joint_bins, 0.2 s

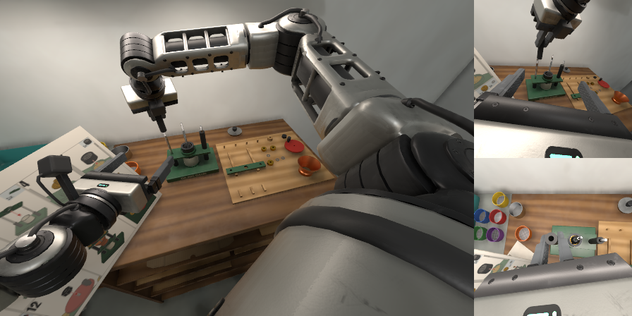R joints 106 39 -103 96 -111 74 74, 582 -192 253, 56 -12 -82, -21 -98 0, 19. L joints 85 29 -106 124 -13 -47 -81, 431 -88 241, 63 -76 -17, -77 -64 0, 106. Torso joints 403. Base. Head -44 44. Camera 99 -57 500, 52 -50 -69, -70 -72 0

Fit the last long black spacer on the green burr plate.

125 126 128 121 127 124 124 0 128 128 128 128 128 128 128 245 128 128 128 128 128 128
